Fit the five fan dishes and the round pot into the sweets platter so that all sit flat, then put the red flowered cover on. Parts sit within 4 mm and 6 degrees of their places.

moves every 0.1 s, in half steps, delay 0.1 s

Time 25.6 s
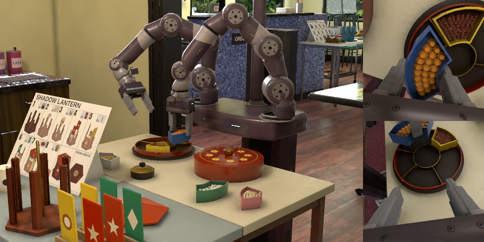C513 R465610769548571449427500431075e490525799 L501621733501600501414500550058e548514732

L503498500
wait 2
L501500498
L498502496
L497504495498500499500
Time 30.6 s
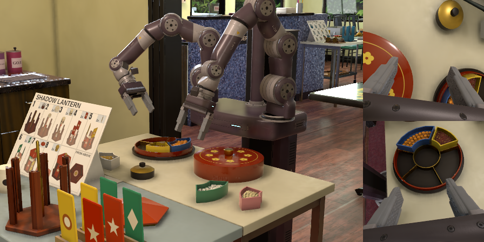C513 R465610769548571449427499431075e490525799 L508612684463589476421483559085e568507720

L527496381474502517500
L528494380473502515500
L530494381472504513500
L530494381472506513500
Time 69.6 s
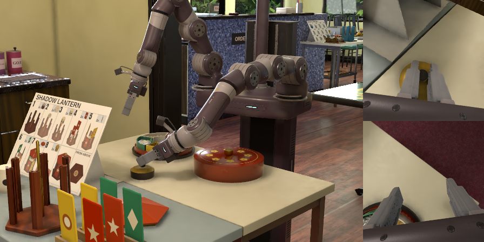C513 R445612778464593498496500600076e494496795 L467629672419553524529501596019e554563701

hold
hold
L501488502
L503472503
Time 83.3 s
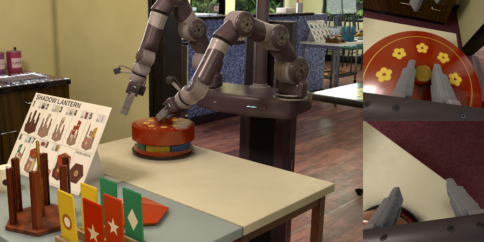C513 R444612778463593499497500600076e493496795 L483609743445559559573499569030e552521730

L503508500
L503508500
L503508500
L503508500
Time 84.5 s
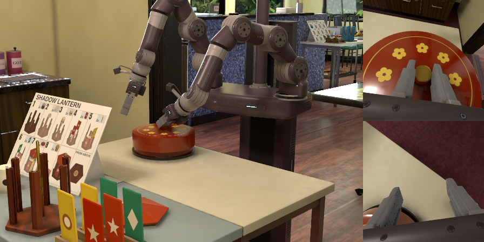C513 R444612778463593499497500600076e493496795 L483615743446560559573499569030e550525729

L503508500
L503508500
L503508500
L503508500
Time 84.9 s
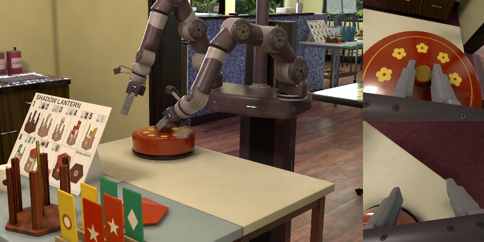C513 R444612778463593499497500600076e493496795 L483618743446560559573499569030e549527728

L503506500
hold
hold
L504498502
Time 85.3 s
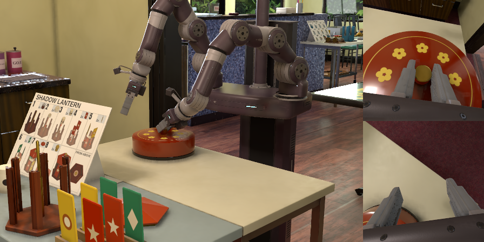C513 R444612778463593499497500600076e493496795 L483619743445560559573499569030e549528728

hold
L503498500500500500518
hold
hold
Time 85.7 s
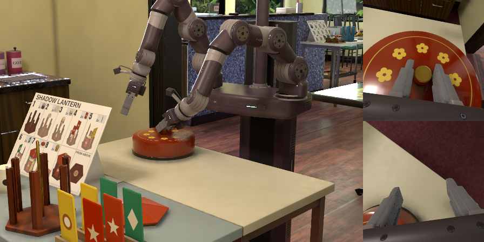C513 R444612778463593499497500600076e493496795 L483619743445560559573499569048e549528728

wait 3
L503488500500500500540
L504474499500500500540
L509454495501500502540
L517438486501500502517
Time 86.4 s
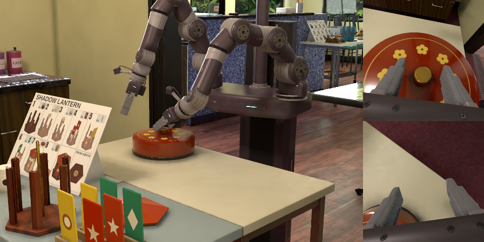C513 R444612778463593499497500600076e493496795 L483617743446560559573499569077e549527728

L535436467
L552444447498500501500
R503498500 L566458435
L569470430
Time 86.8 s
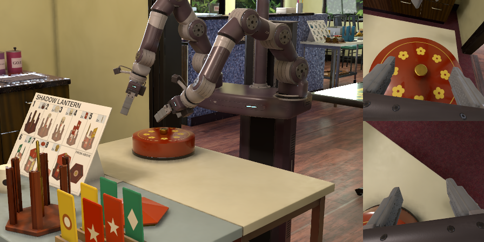C513 R444612779463593499497500600076e493496795 L489605737445559558572499569094e557518727

L566480435500502500500
L555484444
L540488460
L526492475
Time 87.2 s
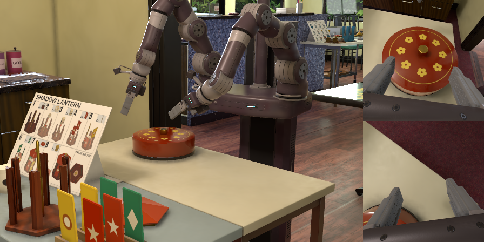C513 R444612778463593499497500600076e493496795 L502601723445559558573500569094e566514720

L515496490
hold
hold
hold
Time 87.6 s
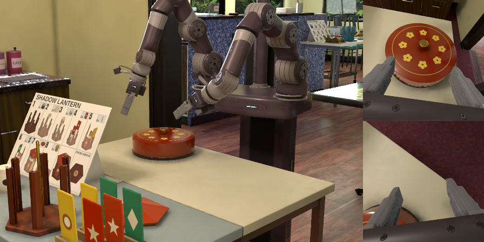C513 R444612778463593499497500600076e493496795 L505600720445559559573500569094e568514719

hold
hold
hold
hold
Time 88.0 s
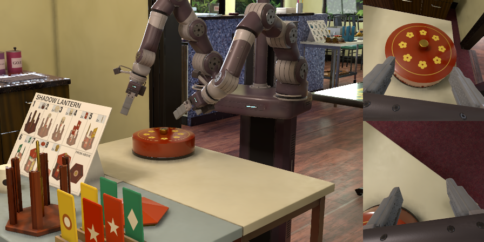C513 R444612778463593499497500600076e493496795 L505600720445560559573500569094e568514719

hold
hold
hold
hold
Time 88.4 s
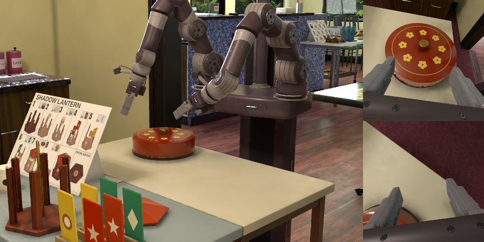C513 R444612778463593499497500600076e493496795 L505600720445560559573500569094e568514719

done
